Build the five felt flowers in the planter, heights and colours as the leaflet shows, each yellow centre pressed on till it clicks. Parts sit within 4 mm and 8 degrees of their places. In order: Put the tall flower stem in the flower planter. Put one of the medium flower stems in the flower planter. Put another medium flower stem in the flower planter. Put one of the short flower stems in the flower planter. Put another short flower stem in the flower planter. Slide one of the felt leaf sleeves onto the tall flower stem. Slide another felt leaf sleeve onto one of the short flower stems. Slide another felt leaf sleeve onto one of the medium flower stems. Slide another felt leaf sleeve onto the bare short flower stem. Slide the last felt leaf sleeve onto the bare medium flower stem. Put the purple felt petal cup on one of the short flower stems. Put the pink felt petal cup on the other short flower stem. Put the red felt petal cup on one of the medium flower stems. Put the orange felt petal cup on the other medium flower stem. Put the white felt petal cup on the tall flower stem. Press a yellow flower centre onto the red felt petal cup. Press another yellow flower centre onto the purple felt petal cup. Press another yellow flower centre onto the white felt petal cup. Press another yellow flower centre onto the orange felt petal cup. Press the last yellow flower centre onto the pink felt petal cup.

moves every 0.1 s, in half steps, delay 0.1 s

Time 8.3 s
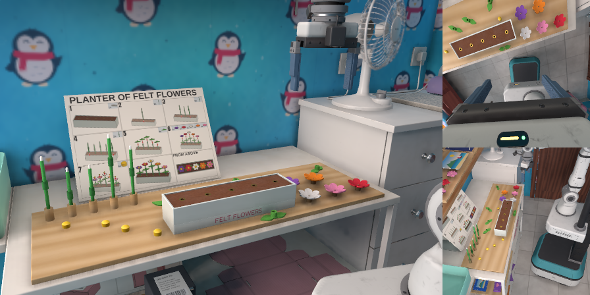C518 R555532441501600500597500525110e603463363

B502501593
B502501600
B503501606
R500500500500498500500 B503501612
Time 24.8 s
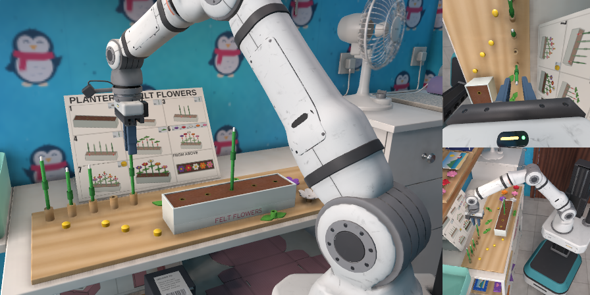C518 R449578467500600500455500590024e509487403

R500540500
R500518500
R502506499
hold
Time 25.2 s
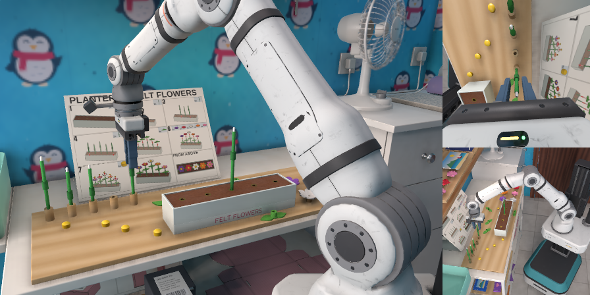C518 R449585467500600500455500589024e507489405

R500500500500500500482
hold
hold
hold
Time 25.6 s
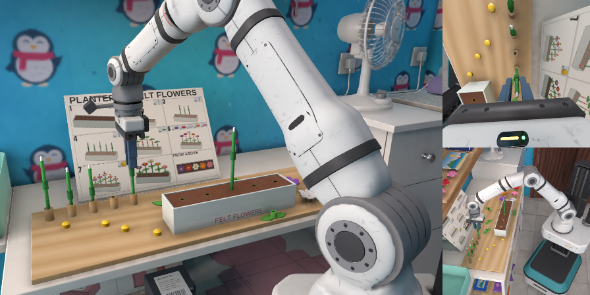C518 R449585467500600500455500589013e507489405

hold
hold
hold
hold
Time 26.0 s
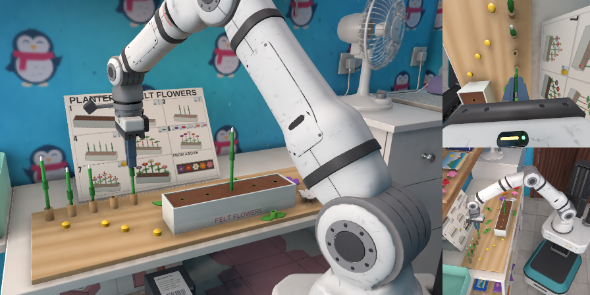C518 R449585467500600500455500589006e507489405

hold
R500496500
R500482500
R500464500
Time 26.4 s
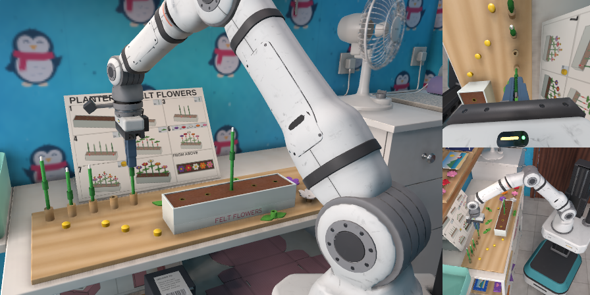C518 R449584467500600500455500589006e507489405

R502448499
R508442503
R537448509
R572460517
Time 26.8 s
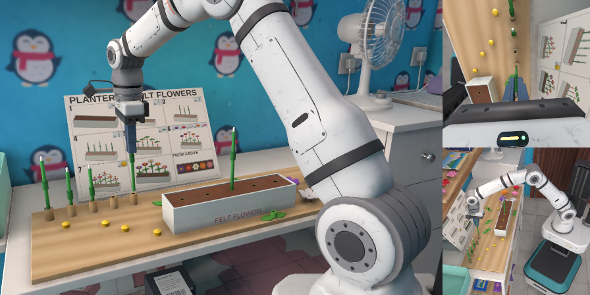C518 R450574467500600500455500589006e509486403

R596472521
R603482522
R605490522
R607490516
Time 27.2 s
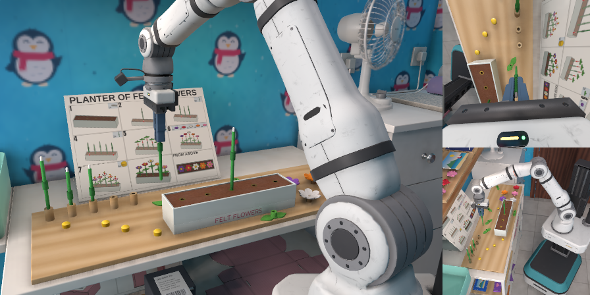C518 R469569471499600500455500589006e519480401

R608490509
R607490503
R608490494
R606490486
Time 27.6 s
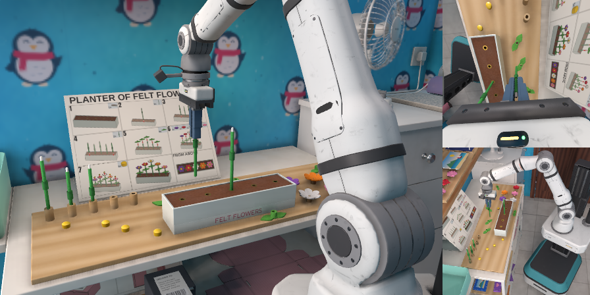C518 R491567473499600500455500589006e530475398

R604490478
R603490474
R600492473
R592496475
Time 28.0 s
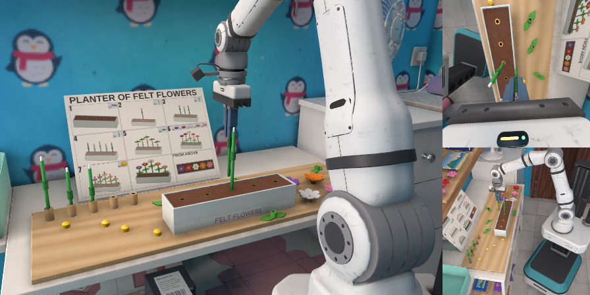C518 R513565468499600500455500589006e541469390

R570504480
R546508485
R521508493
hold
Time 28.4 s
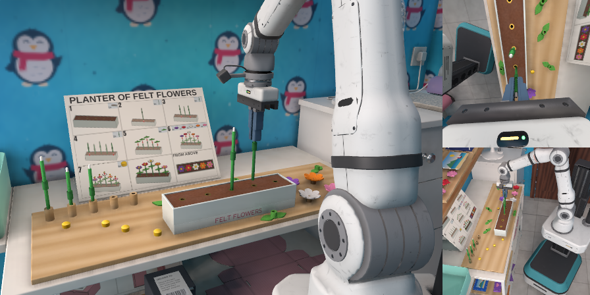C518 R526566464500600499455500589006e546467384

R501500502
hold
hold
hold
R499508498
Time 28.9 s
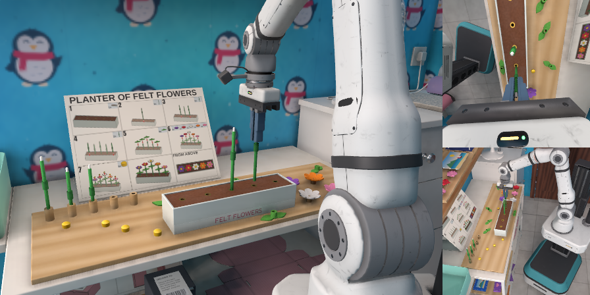C518 R526567464500600499455500589006e546467384

R499518498
R499524498
R500522500
R500522500
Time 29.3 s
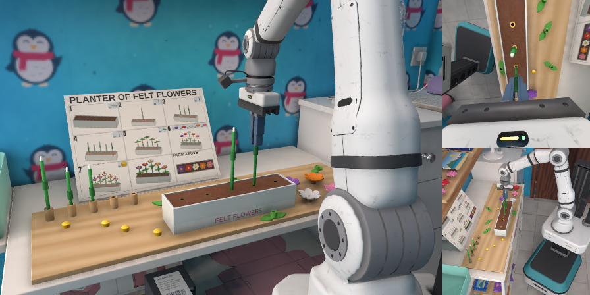C518 R526570464500600499455500589006e546467385

R500524500
R500526500
R500526500
R502526499
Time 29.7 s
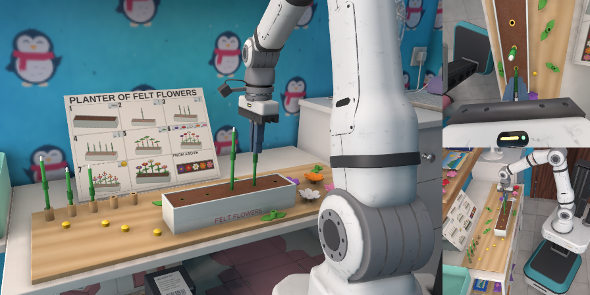C518 R526574464500600499455500589006e545468387

R500524500
R500514500
hold
hold
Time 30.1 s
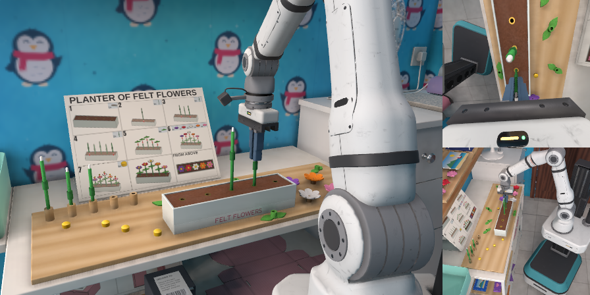C518 R526579464500600499455501589006e545469389

hold
hold
hold
R500504500500500500518
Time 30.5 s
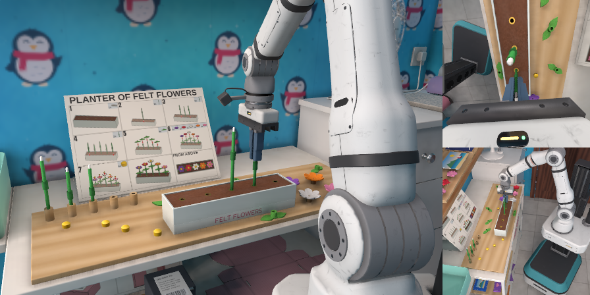C518 R526579464500600499455500589006e545469389

hold
hold
hold
hold
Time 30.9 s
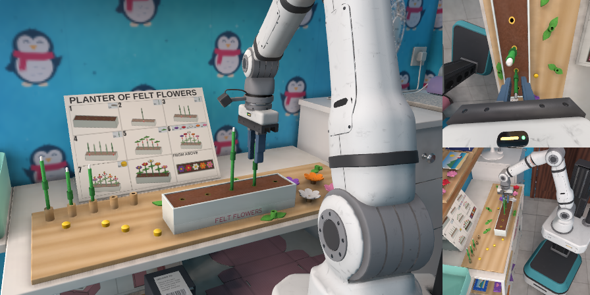C518 R526579464500600499455501589024e545469390

hold
hold
hold
hold
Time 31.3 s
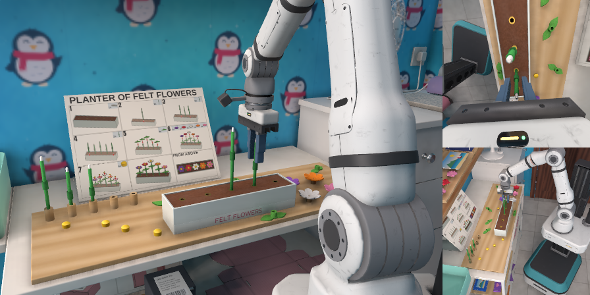C518 R526579464500600499455500589024e545469390

hold
hold
hold
R500480500
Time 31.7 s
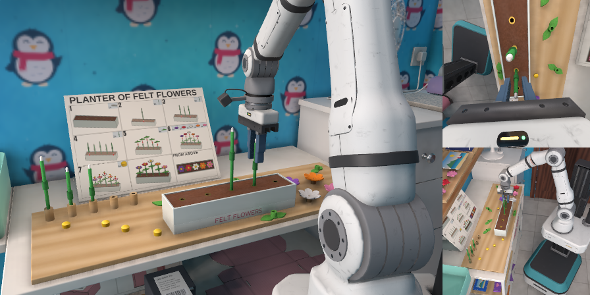C518 R526579464500600499455500589024e545469390

R500456500
R500426500
R493414503
R458430515
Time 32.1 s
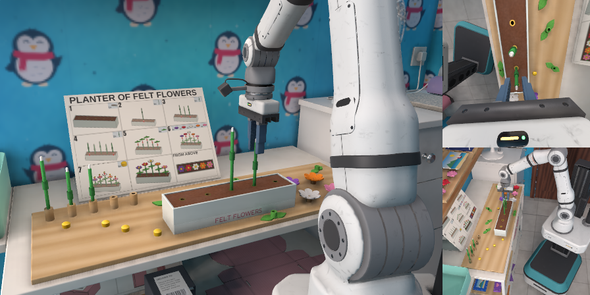C518 R526571464500600499455500589024e546467386

R419462525
R391492522
R383504509
R382508493
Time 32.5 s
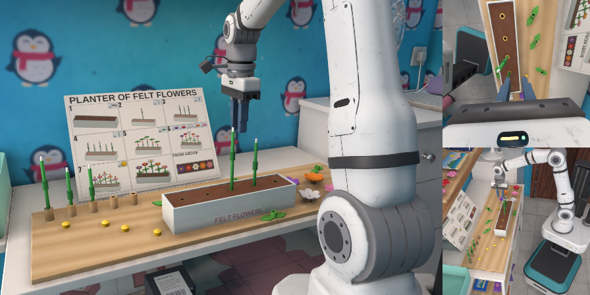C518 R512561468500600499455501589024e542468387

R380508485
R380506479
R381504476
R383504475
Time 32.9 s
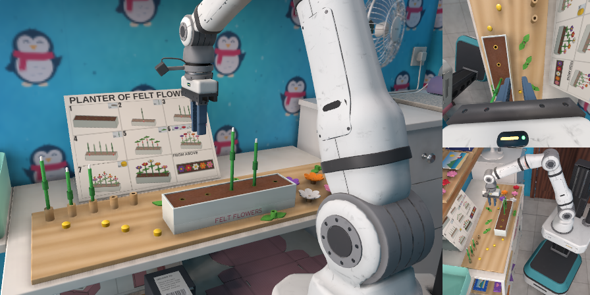C518 R488563465501600499455501589024e532472391

R384504475
R385504472
R384504470
R384504470
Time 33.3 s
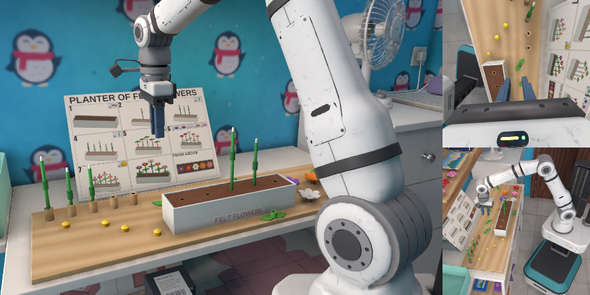C518 R464563460501600500455500590024e521476394

R384504470
R384504470
R384504470
R386504469
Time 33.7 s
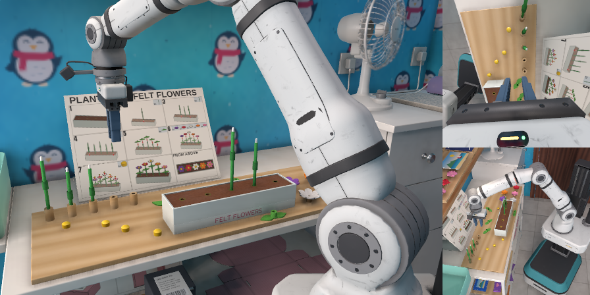C518 R440564454500600500455500589024e508483395

R387506471
R390508472
R397510473
R419512478
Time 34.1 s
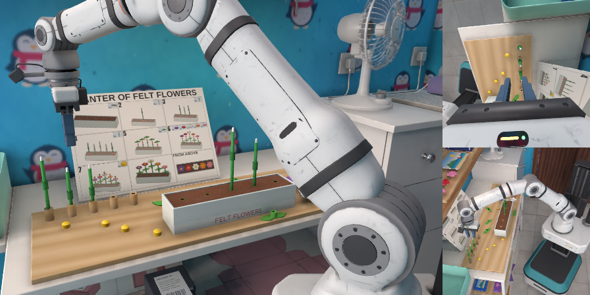C518 R417565448501600500455500590024e493494397

R444512484
R472508493
hold
hold
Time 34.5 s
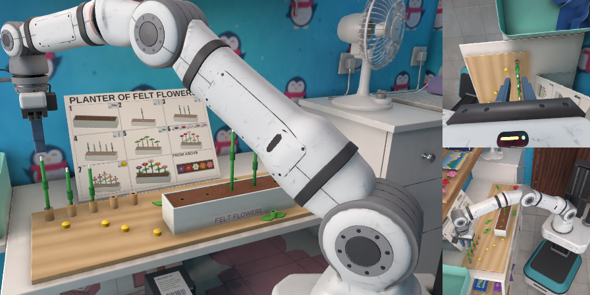C518 R404568445500600500455500590024e483504397

hold
hold
hold
R499520503
R498544505
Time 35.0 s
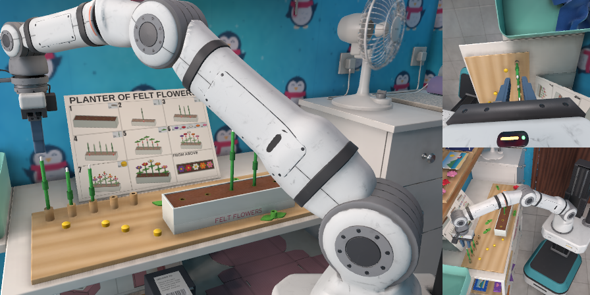C518 R404568445500600500455500590024e483504397

R498566505
R499570503
R502560499
R502542499
